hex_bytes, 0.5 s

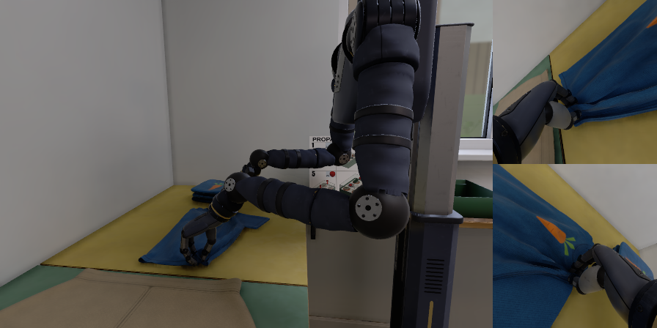R -62 368 1069, 0 100 -1, -98 0 18, 0, tips 15 38 123, 20 53 125, 4 53 124, -13 49 122, -28 51 110. L -127 368 718, -3 100 1, 98 3 -18, 0, tips 16 -41 123, 20 -56 124, 4 -56 125, -12 -52 121, -27 -54 109. Base. Camera 1183, 0 17 98, 100 2 0

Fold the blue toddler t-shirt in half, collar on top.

8038067FC7F37EB7FCFFF80380E8007FD7EF7F77FB7EC8058008008007FE7EF800800800800800800800FFF800800800800800800800800800800800800800800800800800800
